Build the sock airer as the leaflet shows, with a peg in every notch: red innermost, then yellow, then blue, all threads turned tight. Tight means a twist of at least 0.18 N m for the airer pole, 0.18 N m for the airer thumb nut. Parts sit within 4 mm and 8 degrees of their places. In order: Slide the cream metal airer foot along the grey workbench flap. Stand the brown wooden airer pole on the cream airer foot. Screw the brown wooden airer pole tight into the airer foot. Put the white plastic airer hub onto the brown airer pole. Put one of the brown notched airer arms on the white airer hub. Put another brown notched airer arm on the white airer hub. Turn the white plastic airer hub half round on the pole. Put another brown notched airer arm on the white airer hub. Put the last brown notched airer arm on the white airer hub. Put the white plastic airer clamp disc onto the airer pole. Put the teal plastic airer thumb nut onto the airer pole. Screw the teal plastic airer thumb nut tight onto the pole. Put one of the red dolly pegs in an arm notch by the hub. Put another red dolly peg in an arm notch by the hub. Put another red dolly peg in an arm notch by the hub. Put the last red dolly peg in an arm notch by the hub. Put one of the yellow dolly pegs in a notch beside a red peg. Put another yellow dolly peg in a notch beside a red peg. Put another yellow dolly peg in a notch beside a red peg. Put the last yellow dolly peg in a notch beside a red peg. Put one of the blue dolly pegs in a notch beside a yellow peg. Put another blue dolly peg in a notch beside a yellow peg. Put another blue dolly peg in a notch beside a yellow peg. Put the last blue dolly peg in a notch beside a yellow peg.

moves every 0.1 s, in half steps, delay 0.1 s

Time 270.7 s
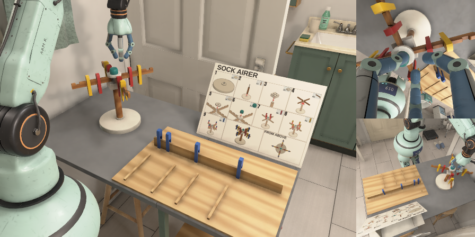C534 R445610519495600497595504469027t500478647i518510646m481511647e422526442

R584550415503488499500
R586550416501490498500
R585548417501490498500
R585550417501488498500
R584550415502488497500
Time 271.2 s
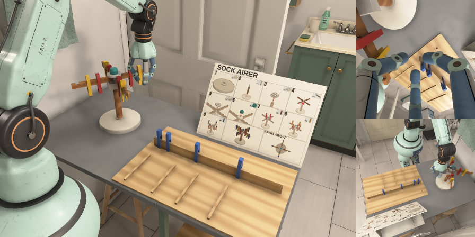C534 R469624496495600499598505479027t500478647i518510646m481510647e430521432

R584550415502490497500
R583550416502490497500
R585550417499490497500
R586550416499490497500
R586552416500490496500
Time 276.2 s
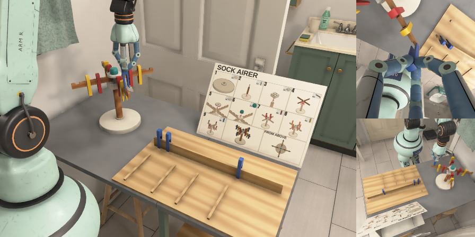C534 R454604483495600497585502448006t500487646i507503645m490507646e419509413

R500500500502500501500
Rt500509496m508490494
hold
R500502500
R502506501499500502500
R502510501
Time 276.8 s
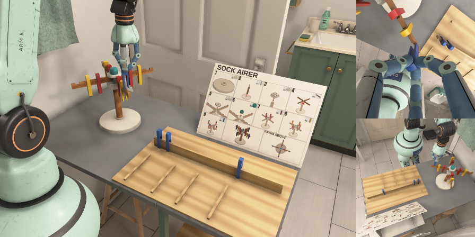C534 R454604484495600498585503448007t500486647i507504645m489506647e419509414

R502514501498500503500
R502520501
R502526501
R500534500
R498542499
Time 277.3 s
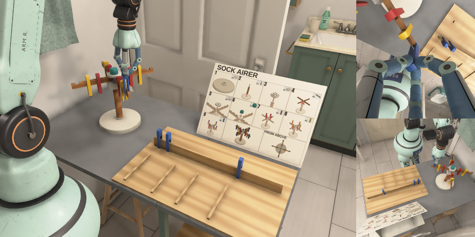C534 R455609484493600496585504448007t500486647i507504645m489506647e421510416

R500546500
R500544500
R500534500i497498498
R500520500
R500508500
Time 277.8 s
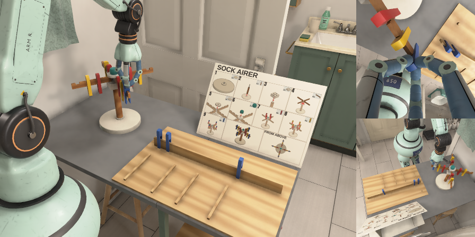C534 R455620484493600496585504448007t500486647i507504645m489506647e423513420

hold
R500500500
hold
Rt500507497i498499499m507492496
R500502500t500503499i499500500m502497499
Rt500499500i501501500m499501500
R500490500t500497500i503502500m497501500
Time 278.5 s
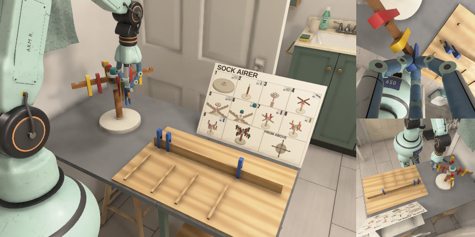C534 R455621484493600497585504448008t500486647i507504646m489507647e423513421

R503476499t500495500i505502500m496502500
R503458499500496500500t500492499i509505500m493504499
R505448499501492498500t500495500i508505501m494503500
R513456494503488499500t500498500i506504501m496502500
R523476488503482499500
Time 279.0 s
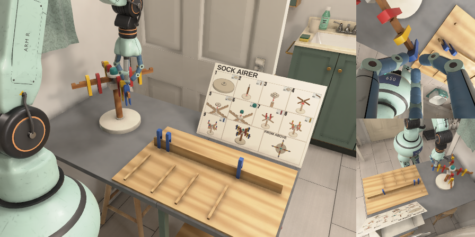C534 R455613484493600497587504450023t500478646i515508646m483510646e421511418

R536512482504476498500
R549544475504472498500i501501500
R560578468502468497500
R567598465503466495500
R568606463503466495500
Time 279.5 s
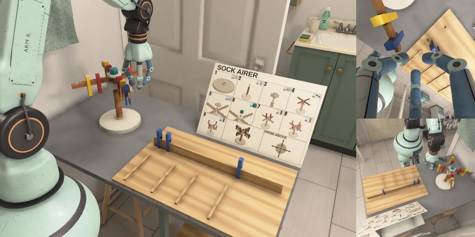C534 R466619478496600499596504472027t500478647i518510646m481511647e426512418

R565608464503468495500
R551602472503476495500
R534592481501482494500
R518568489500490496500
R506542497
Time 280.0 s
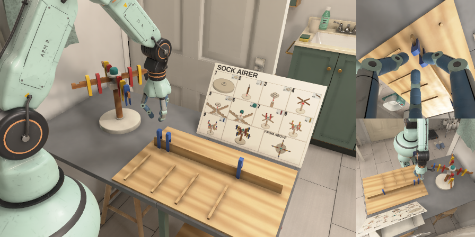C534 R482647470499600500600501498027t500478647i518511646m481511647e440521427

R501520498
hold
hold
hold
R500506500
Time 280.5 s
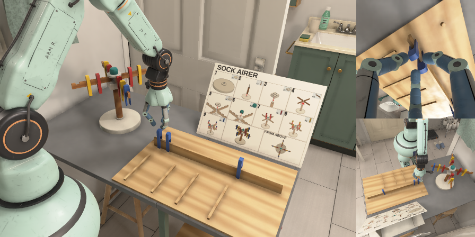C534 R482653469500600500600500499027t500478647i518511646m481511647e442524429

R500514500
R500524500
R500532500t500505500i496498500m505497500
R500528500
R500518500t500505500i496498500m505497500
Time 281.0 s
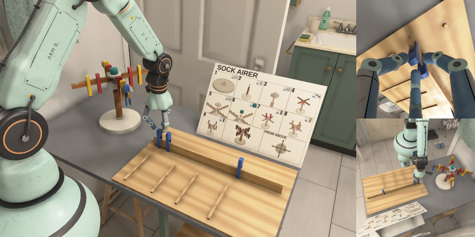C534 R482657469500600500600500499025t500479647i518510646m482511647e444526431

R500508500t500505500i496498500m505497500
Rt500505500i496498500m505497500
Rt500505500i496497500m505497500
Rt500500499i496497500m501499499
Ri496497500
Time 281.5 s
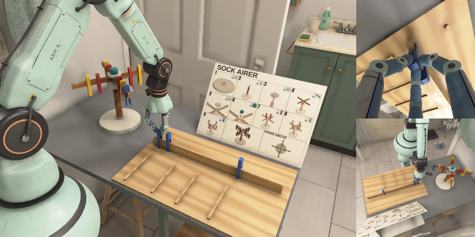C534 R482660469500600500600500499012t500486647i512507647m488508648e445528432

Rt500503499i499499500m504497498
R500500500502500501500t500509497i495497497m510494496
Rt500513495i491495494m514491493
Rt500513494i487493492m516489491
hold
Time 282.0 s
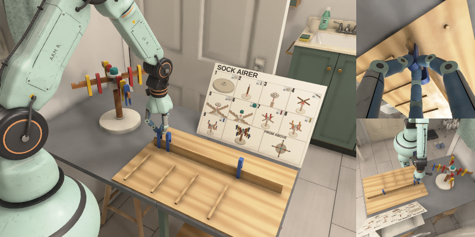C534 R482660469500600501600500499008t500487647i509505646m490508647e445527432

R499490502
R499476502m513488491
R500454500
R499438506500496500500
R491426539500480500500
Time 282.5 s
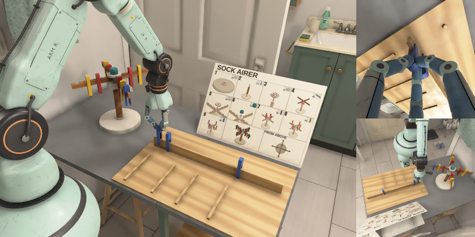C534 R482654469500600501600500499007t500488647i508505646m491508647e443525429

R484422576497464501500i489494493m512487491
R477422600497454501500
R475422608497450501500
R474420609497448501500
R473420611497448501500i490495494m512486491
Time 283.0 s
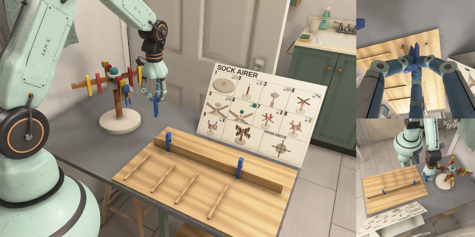C534 R478633489500600499595500532006t500488647i508504645m490508647e435522431

R473422611497448501500
R474422612497448501500
R475424611498450499500
R475426608498454499500
R478448589498462499500m512485491
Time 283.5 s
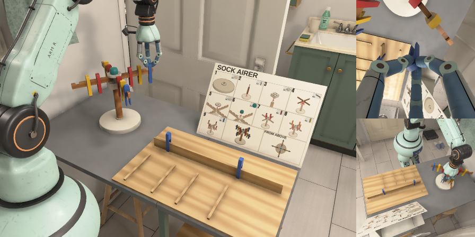C534 R470611519501600497569501572006t500487647i508504645m490507647e433531444

R485476563498472499500
R492492534
R498500511500496500500
hold
Ri491496495m512485490
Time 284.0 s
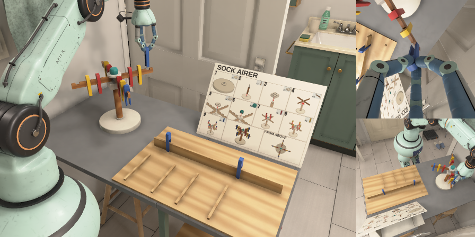C534 R466604534503600495552502585006t500487647i508504645m490507647e433544455

hold
R502506501499502497500
R503510499496502495500
R500518500
R500524500
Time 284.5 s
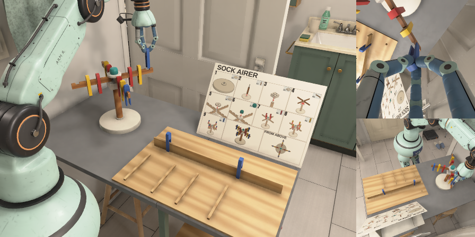C534 R466605534505600494553503585006t500487647i507504645m490507647e433545456

R500534500i492496495m512484490
R500540500
R500548500
R500550500
R500540500t500513493i493496496
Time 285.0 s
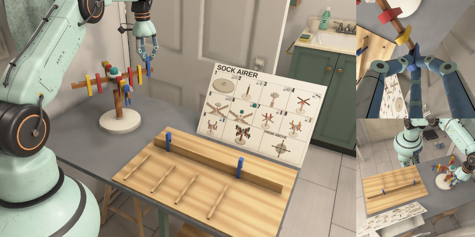C534 R466616533505600493553503585006t500487647i507504645m490507647e432545456

R500524500
R500510500501500498500
hold
R500500500
hold
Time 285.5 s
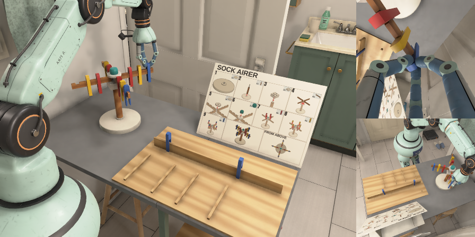C534 R466621533506600494553502585006t500487647i507504645m490507647e432546457

Rt500510495i495497497m510490493
R500500500t500503499i498499499m503496498
Rt500499500i501501500m499500500
R500492500t500497500i503502500m497501500
R499478502t500495500i504503500m496502500
R498460499t500491499i509505501m492504499
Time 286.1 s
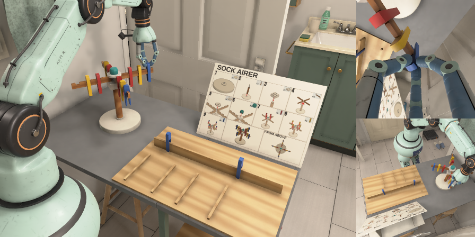C534 R466620534506600494553502585011t500484647i509505645m487508648e432546457

R501452491499498502500t500494499i508505501
R510468467501498503500t500497499m496502499
R521498440502498504500
R529530415502496504500t500501500i502501500
R533556399501496505500
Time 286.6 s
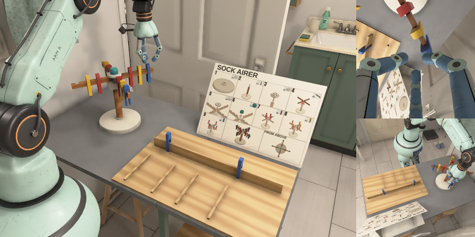C534 R469614525504600495551502586027t500478646i518510646m481511646e433538450

R536568389501498505500
R537568388502498504500
R536570387503498502500
R535570388503500502500
R535568388
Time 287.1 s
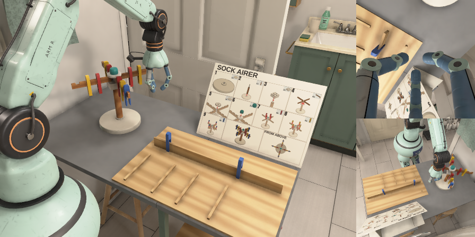C534 R479632495500600498549501587027t500479646i519511646m481511646e436525435

R534568390502500501500
R533566395
R531560402501502498500
R524546426
R514528455
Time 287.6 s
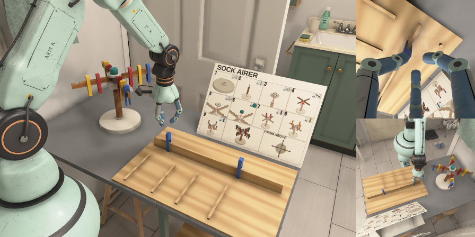C534 R489650466500600501550500587027t500479646i519511646m481511646e444523427

R505512480
R501504494
hold
R500500500
hold
R500506500
R500514500
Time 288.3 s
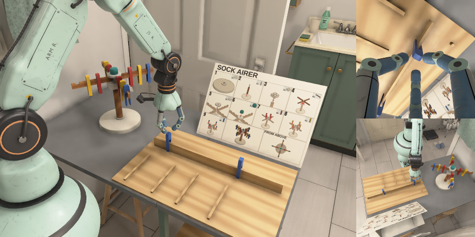C534 R490652462500600500550500587027t500479646i519511646m481511646e446524426

R500526500
R500532500t500504500i497498500m504497500
R500528500
R500518500t500504500i496498500
R500508500t500504500i496498500m504498500
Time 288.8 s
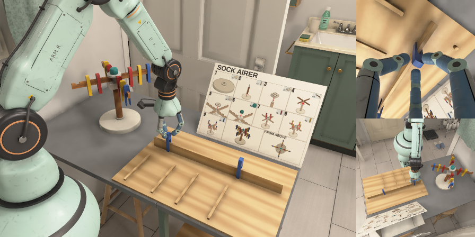C534 R490659462500600500550500586022t500481646i517510646m483510647e449527428

Rt500504500i496498500m504498500
Rt500504500i496498500m504498500
Rt500504500i496498500m504497500
Rt500504500i501500500m500500499
Rt500501500i499499499m502499499
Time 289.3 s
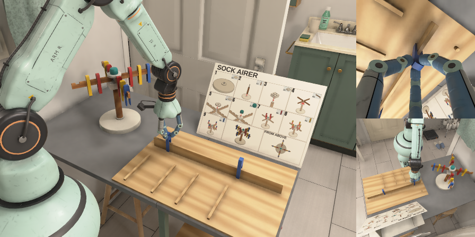C534 R490660462500600500550500586012t500487646i513507647m487507647e449528429

Rt500503498i493496496m507497496
Rt500506496i487493493m512494494
Rt500509495i485492492m515492492
R500490500
R500476500i487495493
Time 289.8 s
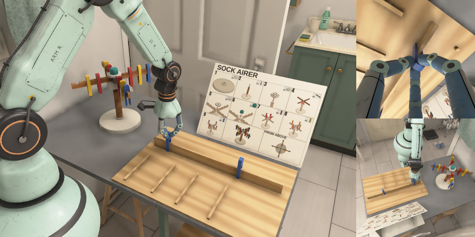C534 R490660462500600500550500586007t500490645i512505646m489505646e449528429

R500456500m514496493
R500438500499496502500
R500422500500488500500i486496493
R500414500502482501500t500506497
R496410502502480501500
